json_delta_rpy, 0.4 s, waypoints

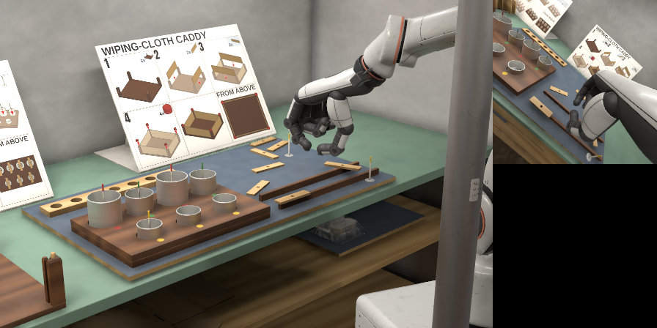R 451 143 900, 10 8 -99, 84 53 12, 3, tips 24 49 154, 26 85 157, 8 62 105, -14 57 94, -30 55 84. Base. Camera -908 773 1413, 89 -32 -34, -34 -94 -1

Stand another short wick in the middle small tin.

{"arm": {"position": {"x": 21.7, "y": -115.8, "z": -7.5}, "rotation": {"roll": -1.0, "pitch": 0.1, "yaw": 3.7}, "thumb": {"thumb_x": 0.1, "thumb_y": 0.4, "thumb_z": -0.1}, "index": {"index_x": -0.1, "index_y": -0.3, "index_z": -0.1}, "middle": {"middle_x": 0.3, "middle_y": 0.0, "middle_z": -0.2}, "ring": {"ring_x": -0.1, "ring_y": -0.2, "ring_z": -0.5}, "little": {"little_x": 0.3, "little_y": -0.1, "little_z": -0.1}}}
